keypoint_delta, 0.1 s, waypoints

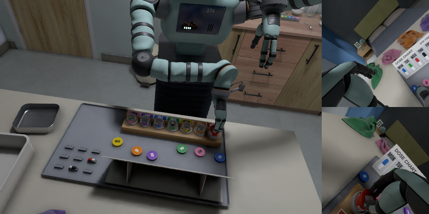R 256 637 557, 0 100 0, -14 0 -99, 18, tips 13 24 104, 18 55 105, 4 54 105. L 303 330 569, 0 100 0, 0 0 100, 81, tips 13 10 103, 18 -89 104, 3 -90 105. Base. Camera 721, 5 70 71, 100 -7 0

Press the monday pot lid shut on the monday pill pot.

R500507501499499498500500507t500500500i500499500m500500500 L500500500501500500501500500 B500500500
